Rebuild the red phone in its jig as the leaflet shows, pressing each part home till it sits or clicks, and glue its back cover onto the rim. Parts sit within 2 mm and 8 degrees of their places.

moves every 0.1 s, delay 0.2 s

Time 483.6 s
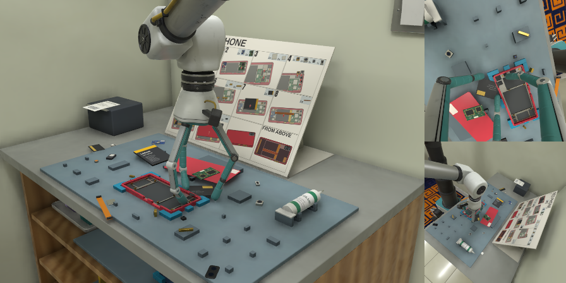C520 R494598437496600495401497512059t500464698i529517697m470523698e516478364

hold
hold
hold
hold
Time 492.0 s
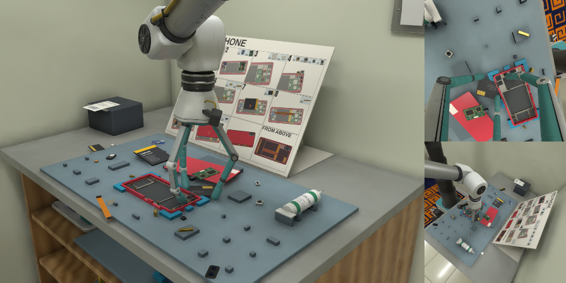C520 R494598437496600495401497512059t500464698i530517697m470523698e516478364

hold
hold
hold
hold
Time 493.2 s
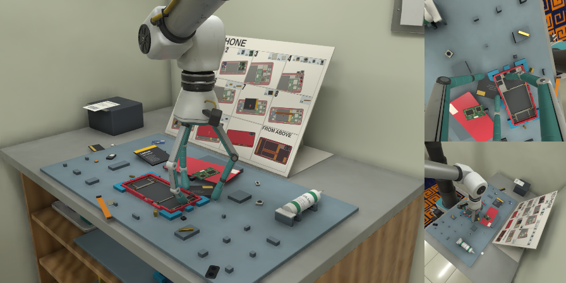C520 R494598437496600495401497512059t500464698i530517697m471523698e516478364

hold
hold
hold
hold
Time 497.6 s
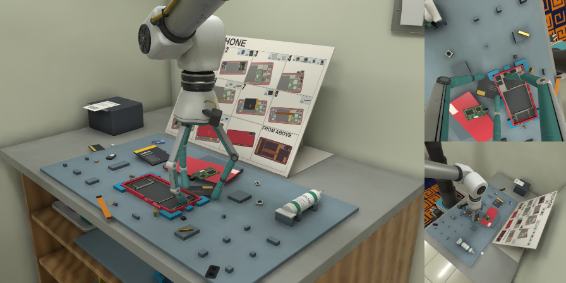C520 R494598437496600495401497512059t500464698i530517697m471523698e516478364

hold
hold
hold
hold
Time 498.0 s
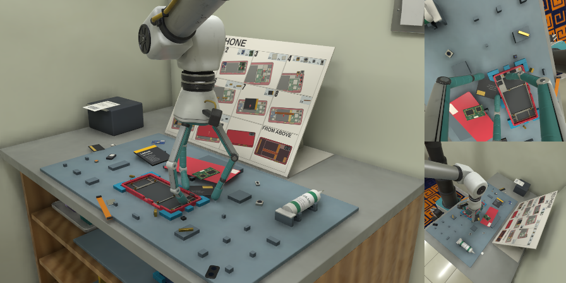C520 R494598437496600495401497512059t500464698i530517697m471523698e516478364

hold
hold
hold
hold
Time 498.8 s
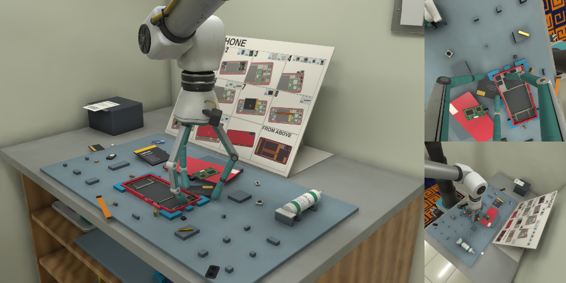C520 R494598437496600495401497512059t500464698i530517697m471523698e516478364

hold
hold
hold
hold
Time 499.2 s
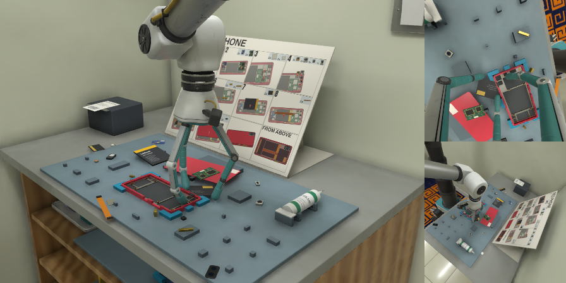C520 R494598437496600495401497512059t500464698i530517697m471523698e516478364

hold
hold
hold
hold
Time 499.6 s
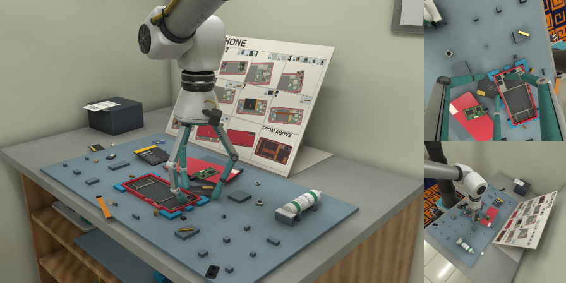C520 R494598437496600495401497512059t500464698i530517697m471523698e516478364

hold
hold
hold
hold
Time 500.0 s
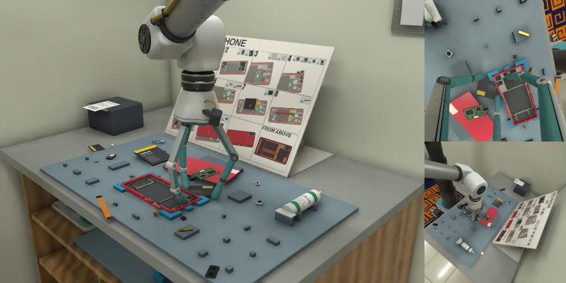C520 R494598437496600495401497512059t500464698i530517697m471523698e516478364

hold
hold
hold
hold
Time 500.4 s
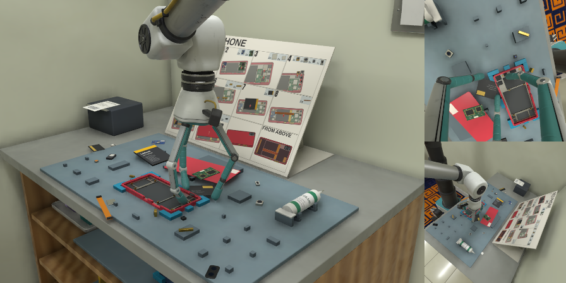C520 R494598437496600495401497512059t500464698i530517697m471523698e516478364

hold
hold
hold
hold
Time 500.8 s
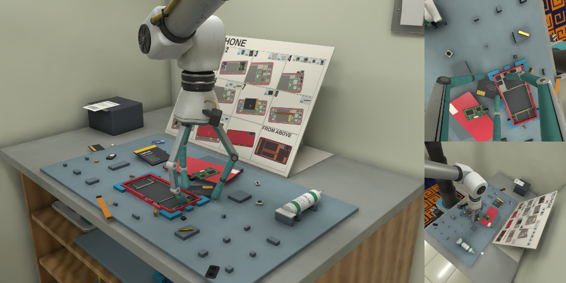C520 R494598437496600495401497512059t500464698i530517697m471523698e516478364

hold
hold
hold
hold
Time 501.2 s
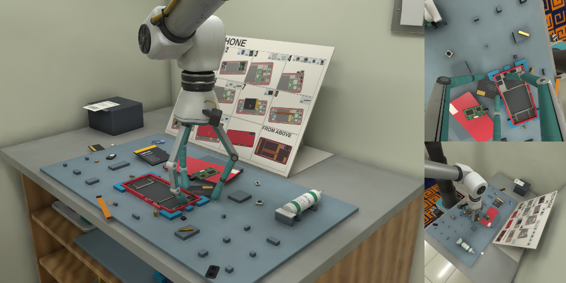C520 R494598437496600495401497512059t500464698i530517697m471523698e516478364

hold
hold
hold
hold
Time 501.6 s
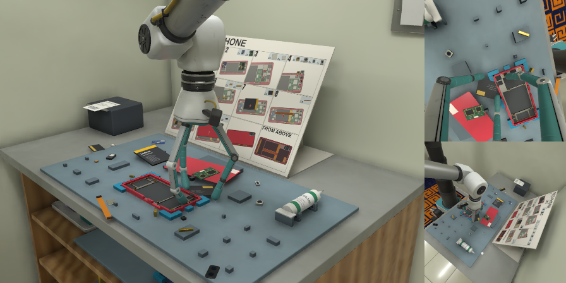C520 R494598437496600495401497512059t500464698i530517697m471523698e516478364

hold
R501510503
hold
hold
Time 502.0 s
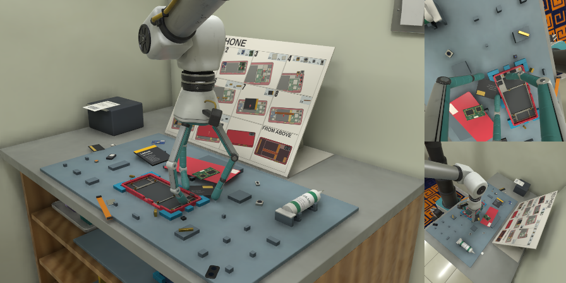C520 R494598437496600495401497512059t500464698i530517697m471523698e516478364

hold
hold
hold
hold
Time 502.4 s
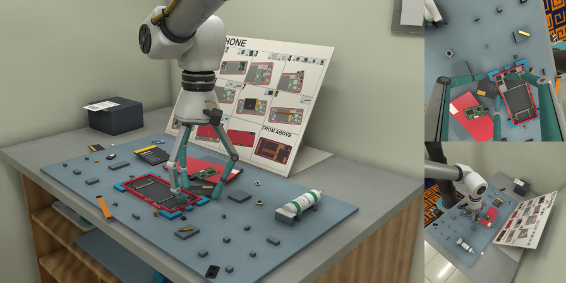C520 R495598437496600495401497512060t500464698i530518697m471524698e516478364

hold
hold
hold
hold
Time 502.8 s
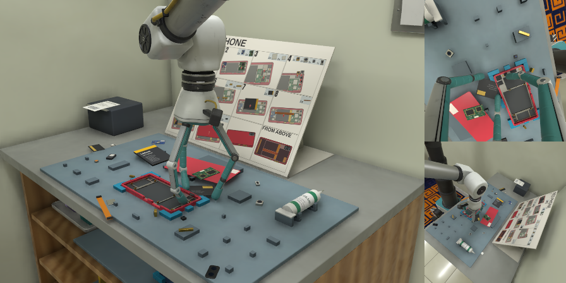C520 R495598437496600495401497512060t500464698i530518697m471524698e516478364

hold
hold
hold
hold
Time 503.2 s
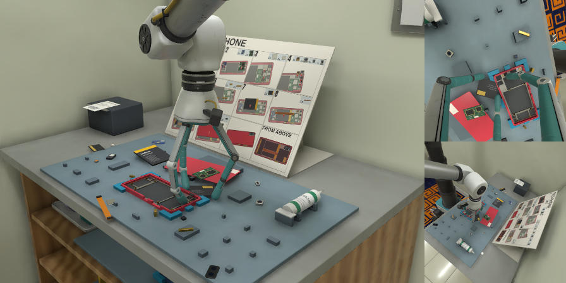C520 R495598437496600495401497512060t500464698i530518697m471524698e516478364

hold
hold
hold
hold
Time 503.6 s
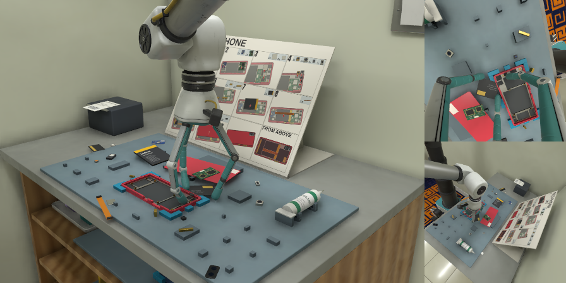C520 R495598437496600495401497512060t500464698i530518697m471524698e516478364

hold
hold
hold
hold
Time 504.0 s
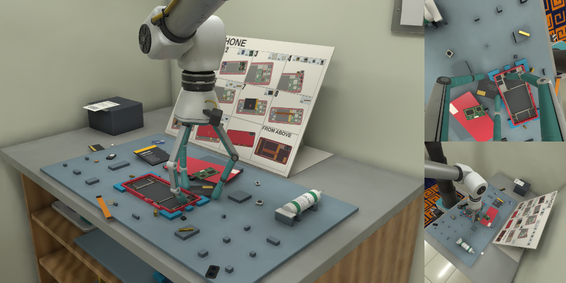C520 R495598437496600495401497512060t500464698i530518697m471524698e516478364

hold
hold
hold
hold
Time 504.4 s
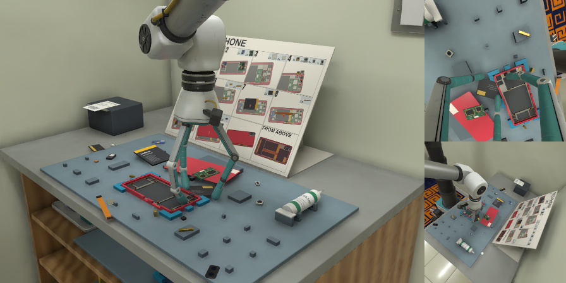C520 R495598437496600495401497512060t500464698i530518697m471524698e516478364

hold
hold
hold
hold
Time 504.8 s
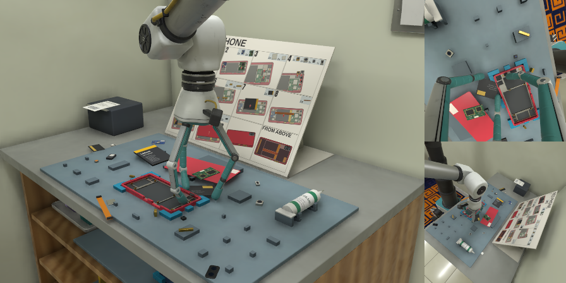C520 R495598437496600495401497512060t500464698i530518697m471524698e516478364

hold
hold
hold
hold
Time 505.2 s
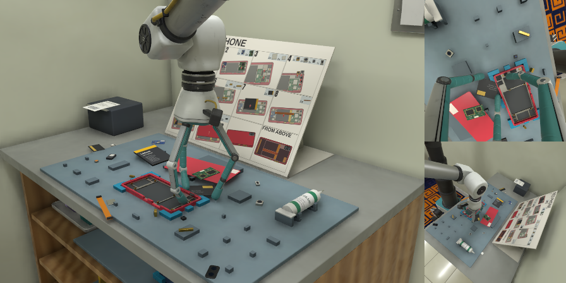C520 R495598437496600495401497512060t500464698i530518697m471524698e516478364

hold
hold
hold
hold
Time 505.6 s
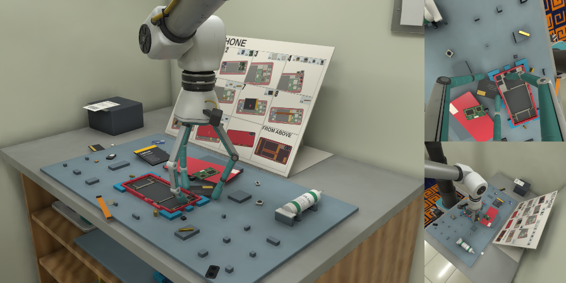C520 R495598437496600495401497512060t500464698i530518697m471524698e516478364

hold
hold
hold
hold
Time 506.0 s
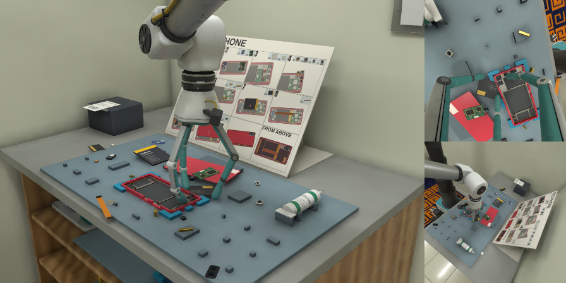C520 R495598437496600495401497512060t500464698i530518697m471524698e516478364

hold
hold
hold
hold
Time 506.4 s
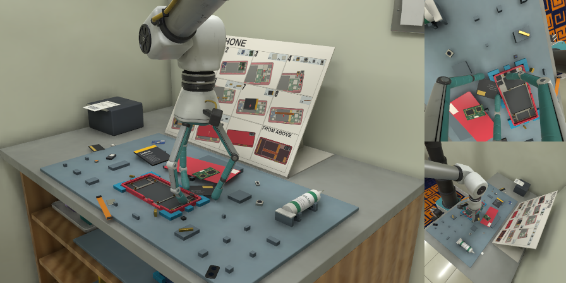C520 R495598437496600495401497512060t500464698i530518697m471524698e516478364

hold
hold
hold
hold
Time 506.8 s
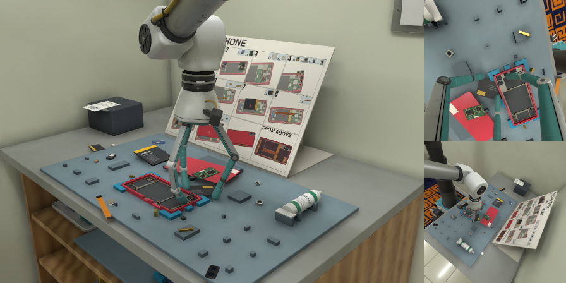C520 R495598437496600495401497512060t500464698i530518697m471524698e516478364

hold
hold
hold
hold
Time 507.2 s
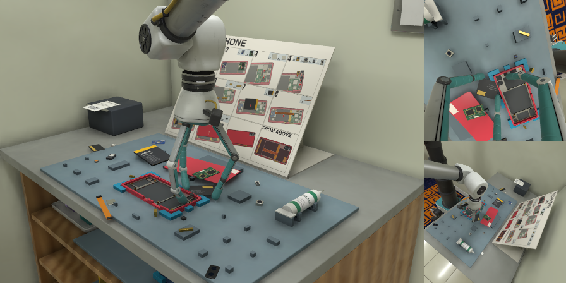C520 R495598437496600495401497512060t500464698i530518697m471524698e516478364

hold
hold
hold
hold
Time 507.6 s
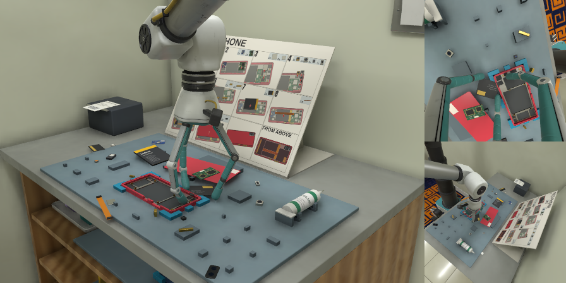C520 R495598437496600495401497511060t500464698i530518697m471524698e516478364

hold
hold
hold
hold
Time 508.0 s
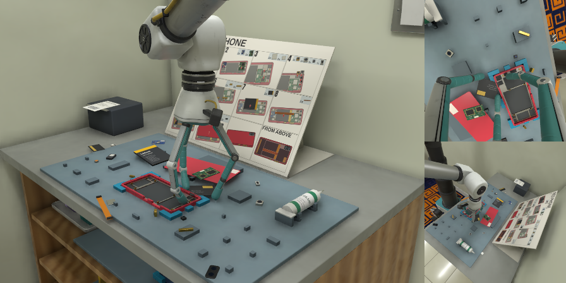C520 R495598437496600495401497511060t500464698i530518697m471524698e516478364

hold
hold
hold
hold
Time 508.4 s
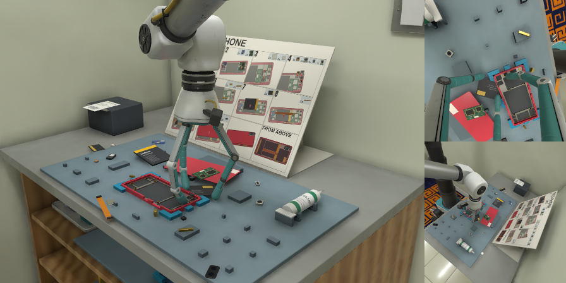C520 R495598437496600495401497511060t500464698i530518697m471524698e516478364

hold
hold
hold
hold
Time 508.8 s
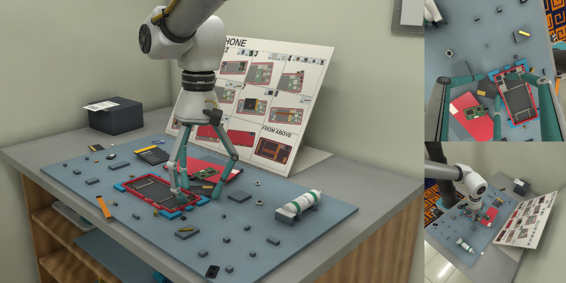C520 R495598437496600495401497511060t500464698i530518697m471524698e516478364

hold
hold
hold
hold
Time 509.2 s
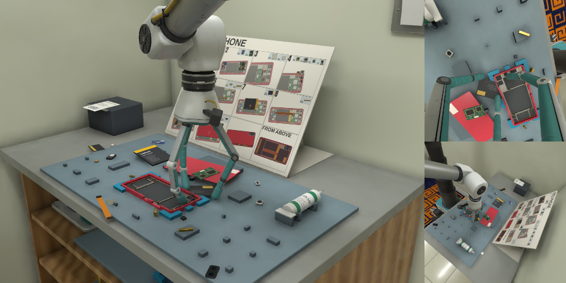C520 R495598437496600495401497511060t500464698i530518697m471524698e516478364

hold
hold
hold
hold
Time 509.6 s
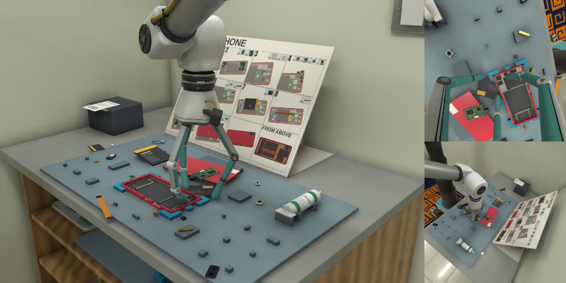C520 R495598437496600495401497511060t500464698i530518697m471524698e516478364

hold
hold
hold
hold
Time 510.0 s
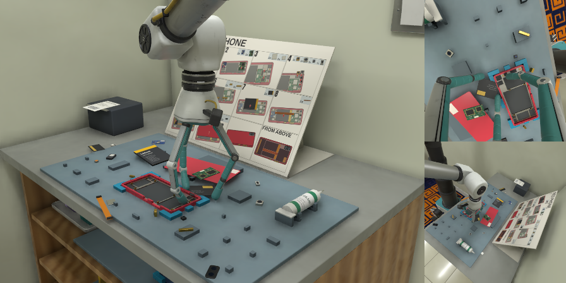C520 R495598437496600495401497511060t500464698i530518697m471524698e516478364

hold
hold
hold
hold
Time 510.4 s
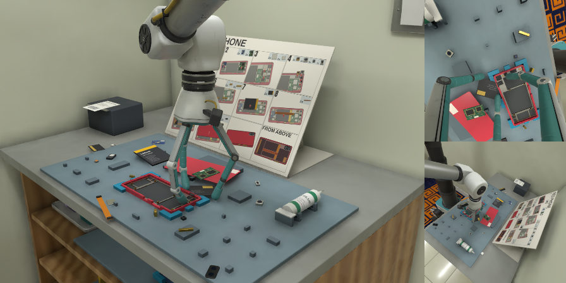C520 R495598437496600495401497511060t500464698i530518697m471524698e516478364

hold
hold
hold
hold
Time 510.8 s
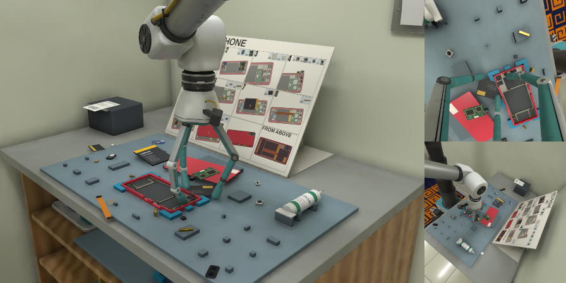C520 R495598437496600495401497511060t500464698i530518697m471524698e516478364

hold
hold
hold
hold
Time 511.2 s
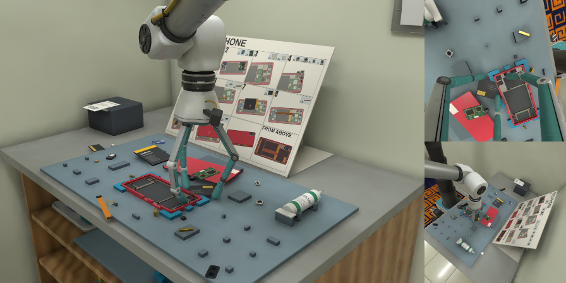C520 R495598437496600495401497511060t500464698i530518697m471524698e516478364

hold
hold
hold
hold
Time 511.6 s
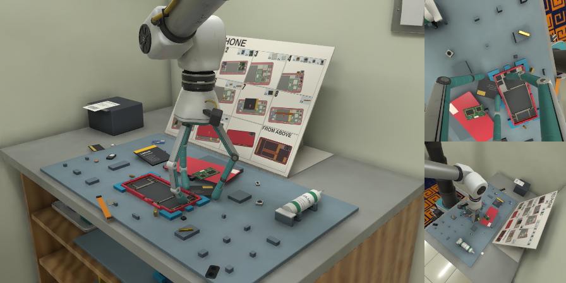C520 R495598437496600495401497511060t500464698i530518697m471524698e516478364

hold
hold
hold
hold
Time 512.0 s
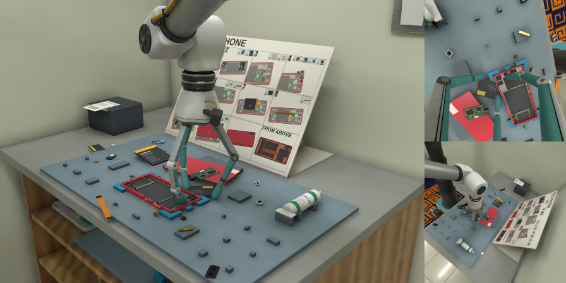C520 R495598437496600495401497511060t500464698i530518697m471524698e516478364

hold
hold
hold
hold
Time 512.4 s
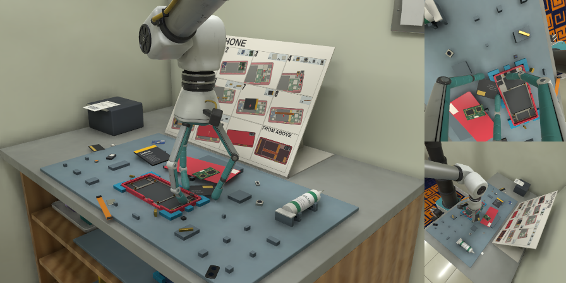C520 R495598437496600495401497511060t500464698i530518697m471524698e516478364

hold
hold
hold
hold
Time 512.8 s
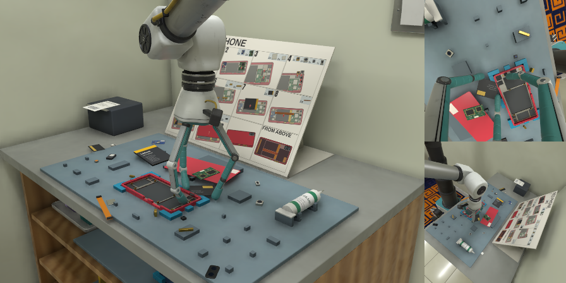C520 R495598437496600495401497511060t500464698i530518697m471524698e516478364

hold
R501510503
hold
hold
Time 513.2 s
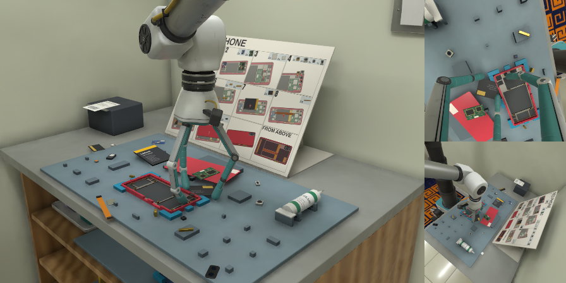C520 R495598437496600495401497511060t500464698i530518697m471524698e516478364

hold
hold
hold
hold
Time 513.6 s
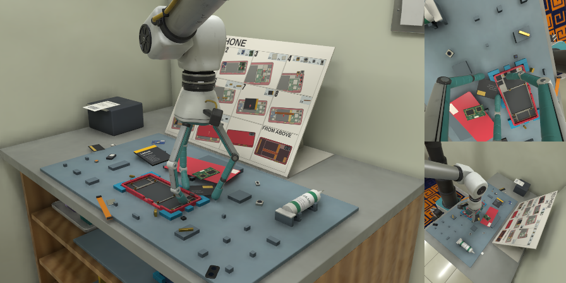C520 R495598437496600495401497512060t500464698i530518697m471524698e516478364

hold
hold
hold
hold
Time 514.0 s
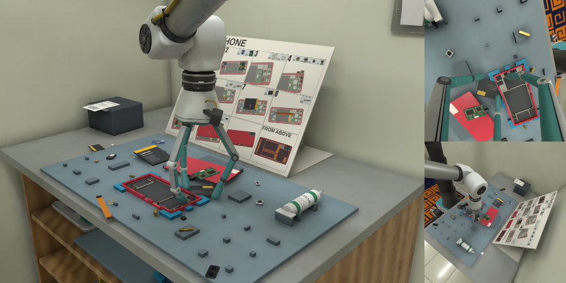C520 R495598437496600495401497512060t500464698i530518697m471524698e516478364

hold
hold
hold
hold
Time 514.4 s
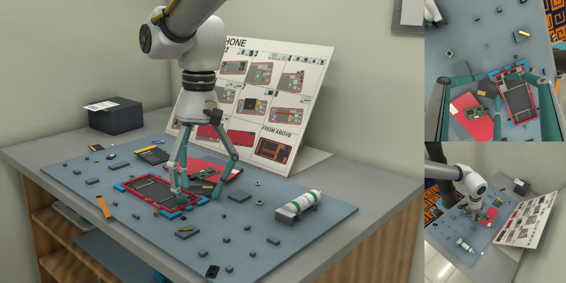C520 R495598437496600495401497512060t500464698i530518697m471524698e516478364

hold
hold
hold
hold
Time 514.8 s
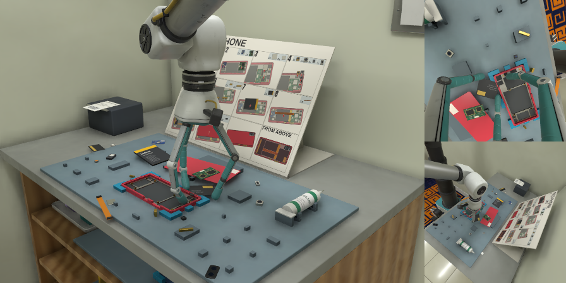C520 R495598437496600495401497512060t500464698i530518697m471524698e516478364

hold
hold
hold
hold
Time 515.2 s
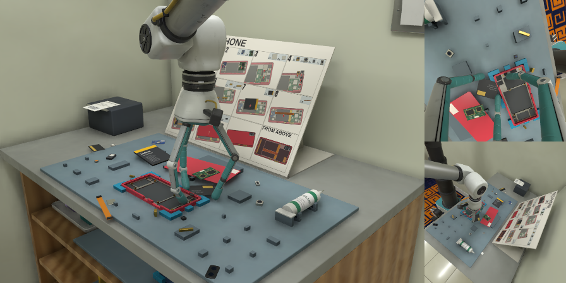C520 R495598437496600495401497512060t500464698i530518697m471524698e516478364

hold
hold
hold
hold
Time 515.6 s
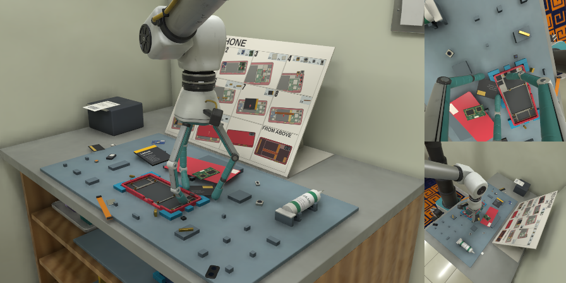C520 R495598437496600495401497512060t500464698i530518697m471524698e516478364

hold
hold
hold
hold
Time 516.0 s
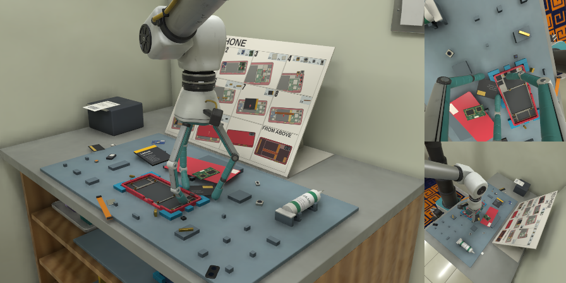C520 R495598437496600495401497512060t500464698i530518697m471524698e516478364

hold
hold
hold
hold
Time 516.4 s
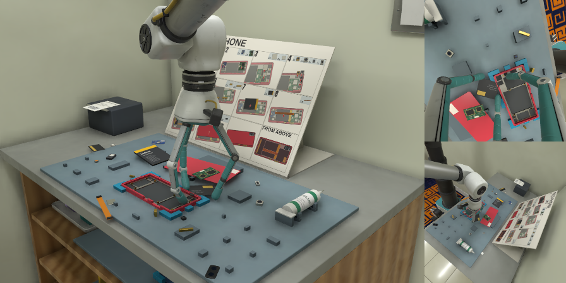C520 R495598437496600495401497512060t500464698i530518697m471524698e516478364

hold
hold
hold
hold
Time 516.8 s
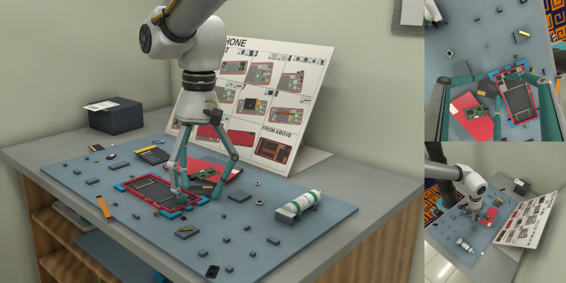C520 R495598437496600495401497512060t500464698i530518697m471524698e516478364

hold
hold
hold
hold
